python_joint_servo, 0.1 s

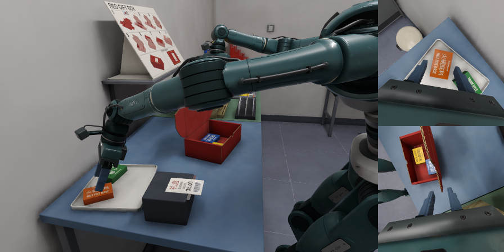R joints 78 27 -63 71 89 -95 -52, 560 -112 225, -3 34 -94, 100 8 -1, 32. L joints 82 44 -106 56 71 -61 77, 613 473 62, 25 36 -90, 82 -58 0, 65. Torso joints 417. Base. Camera 67 802 453, 53 -76 -38, -83 -55 -4
right.servo_j([1.362, 0.463, -1.098, 1.241, 1.547, -1.656, -0.906])
right.gripper.move(0.032)
left.servo_j([1.435, 0.775, -1.857, 0.976, 1.233, -1.059, 1.351])
left.gripper.move(0.065)
torso.move(0.417)
base.move(0.000, 0.000, 0.000)

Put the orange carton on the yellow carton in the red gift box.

right.servo_j([1.361, 0.462, -1.098, 1.240, 1.548, -1.656, -0.907])
left.servo_j([1.431, 0.770, -1.858, 0.972, 1.224, -1.052, 1.361])
